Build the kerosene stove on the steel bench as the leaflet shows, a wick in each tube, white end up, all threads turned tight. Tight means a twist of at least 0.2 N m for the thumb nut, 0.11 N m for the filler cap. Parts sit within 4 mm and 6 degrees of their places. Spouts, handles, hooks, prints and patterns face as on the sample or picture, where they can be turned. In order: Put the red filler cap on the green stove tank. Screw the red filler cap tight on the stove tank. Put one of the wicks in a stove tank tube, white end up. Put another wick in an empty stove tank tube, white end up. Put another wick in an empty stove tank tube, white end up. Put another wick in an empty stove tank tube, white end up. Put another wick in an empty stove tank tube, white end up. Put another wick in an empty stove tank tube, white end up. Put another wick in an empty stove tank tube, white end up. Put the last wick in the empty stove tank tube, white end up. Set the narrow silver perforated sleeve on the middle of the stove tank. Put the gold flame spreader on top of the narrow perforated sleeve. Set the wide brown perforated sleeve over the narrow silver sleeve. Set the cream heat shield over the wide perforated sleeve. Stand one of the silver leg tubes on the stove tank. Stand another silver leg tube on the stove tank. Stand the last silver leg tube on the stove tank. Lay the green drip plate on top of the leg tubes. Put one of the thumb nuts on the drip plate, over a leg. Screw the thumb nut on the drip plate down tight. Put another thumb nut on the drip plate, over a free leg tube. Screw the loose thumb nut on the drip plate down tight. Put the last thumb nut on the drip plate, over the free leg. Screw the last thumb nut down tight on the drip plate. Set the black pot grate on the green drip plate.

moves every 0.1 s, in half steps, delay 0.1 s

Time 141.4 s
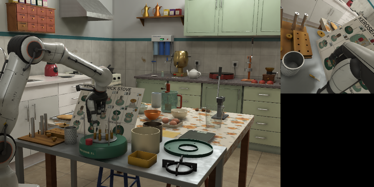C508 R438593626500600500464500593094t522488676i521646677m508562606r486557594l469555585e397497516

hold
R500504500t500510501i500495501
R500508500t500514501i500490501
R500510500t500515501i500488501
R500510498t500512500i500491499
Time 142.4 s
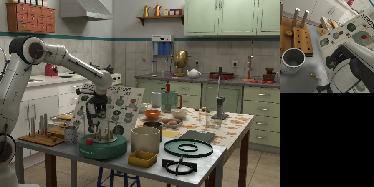C508 R438598626500600500464500593053t522516677i522619678m508562606r486557594l469555585e398498517

R500510498t500509488i500488485
R500510498t501509483i502488480
R500510500t500503491i502490486
R500510500t501504490i502490494
R500510498t501509494i501491499
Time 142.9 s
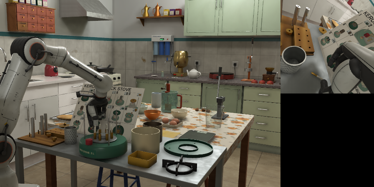C508 R438601626500600500464500593029t523529660i524597657m508562605r486557594l469555585e399499519

R500510498502502500500t501512495i501489500
R500510500i500495500
R500514500t501505500i501495500
R500522498500500498500t501506500
R498532498t500498499i500497499
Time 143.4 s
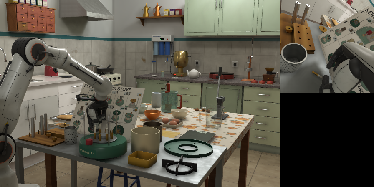C508 R439606626501600500465500594010t524543655i525587657m509561605r486557594l469555585e399499520

R498540498500502498500t500501498i500494497m500500497r500501498l501501498
R500542498t500502500i500499500m500501500r500500501l501500500
R500536498t500505501r500500501
R500520498t500503500i500499500m500500501r499500500l500499500
Rt500502500i500501500m500500501r499500500l500500501
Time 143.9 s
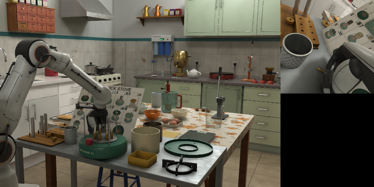C508 R439616626501600500465500594006t524546655i525585657m509562605r486557594l470555585e401501522

Rl500501500
Rr500500501l500501500
hold
R500502498l501499500
R500508498
R500510498
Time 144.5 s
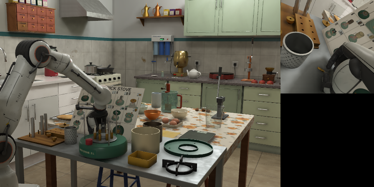C508 R439616626501600500465500594006t524547655i526586657m509562605r486557594l470555585e401501522

R500510500
R500498498
Ri499500501
Ri499500501
hold
hold
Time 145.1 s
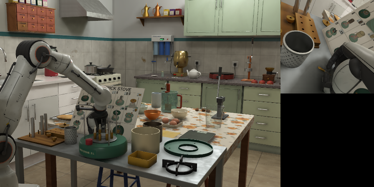C508 R439616626501600500465500594005t524547655i525586657m509562605r486557594l470555585e401502523

hold
Rt500504500i500496500
Rt500505500i501495500
Ri501495500
Rt500503500i501495500
Rt500503500i500495500
Rt500503500i500495500
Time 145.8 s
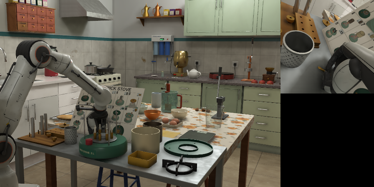C508 R439617626501600500465500594000t524553655i526579657m509562605r486557594l470555585e401502523

Rt500504500i500495500
Rt500504500
Rt500500499i500499499r500500499
Rt501502498i501497498m500500497r500501497l500501497
Rt501503498m500500495r500500496l501500496
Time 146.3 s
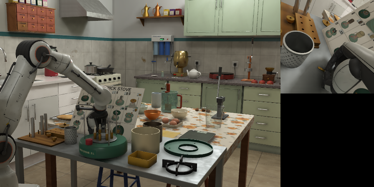C508 R439617626501600500465500594000t524554655i526576656m509562604r486557593l470555584e401502523

Rr500500496l501501496
Rm500500495r500500496l501501496
Rt500505498i500495498m500500496r500500496l501501496
Rt501507497i501494497m500500496r500501496
Rm500500496r500501496l500501497
